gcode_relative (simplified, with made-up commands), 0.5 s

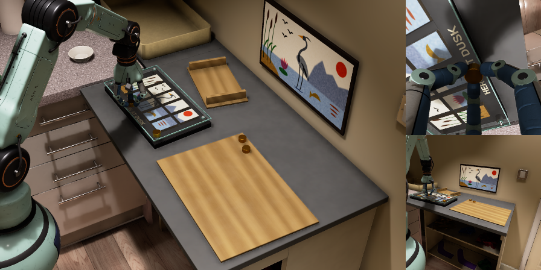R 396 327 78, 0 -1 -100, -71 70 -1, 19, tips 0 -17 147, 15 9 146, -16 10 147. Base. Camera 72 -1130 1171, 28 71 -64, 93 -37 0

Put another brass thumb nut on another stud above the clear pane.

G91 G1 X-12.9 Y100.3 Z0.0 A0.6 B0.0 C44.4 S4.3
